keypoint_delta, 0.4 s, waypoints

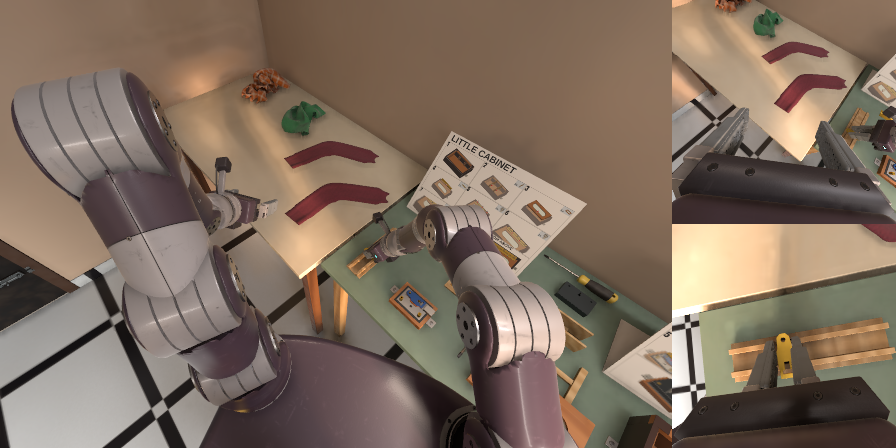R 114 828 496, -33 87 36, 74 0 67, 23. L -201 549 473, 17 66 73, 96 5 -27, 94. Base. Camera 860, 0 81 59, 100 0 0

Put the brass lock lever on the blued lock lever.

R507463492506500505492500493 L500500500500500500500500499 B500500500
